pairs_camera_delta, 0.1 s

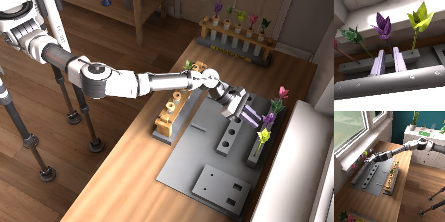R 304 36 1158, 76 63 16, -47 70 -53, 20. Base. Camera 1880, 1 -60 -80

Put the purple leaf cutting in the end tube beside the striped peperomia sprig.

position x=+4 y=+2 z=-1 rotation rx=-1.5 ry=+2.0 rz=-1.5 | base forward=+0 left=+0 turn_left=+0.0
